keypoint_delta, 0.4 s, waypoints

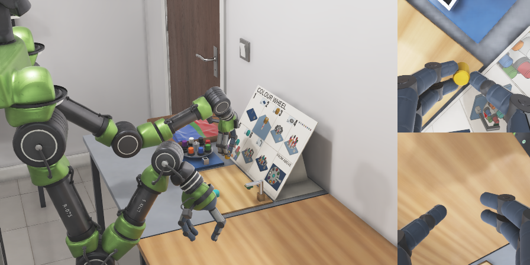R -6 830 1223, 8 100 4, -94 7 32, 40, tips 0 -29 145, 12 27 146, -12 28 147. L 89 895 1858, 0 100 0, 55 0 83, 11, tips 0 14 145, 12 -15 146, -12 -13 146. Base. Camera 972, -1 40 92, 100 2 0

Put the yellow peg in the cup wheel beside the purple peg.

R500500500496500501504500498t500500500i500499500m500500500 L458457526494500489505500508t500495498i500505498m500504499 B500500500
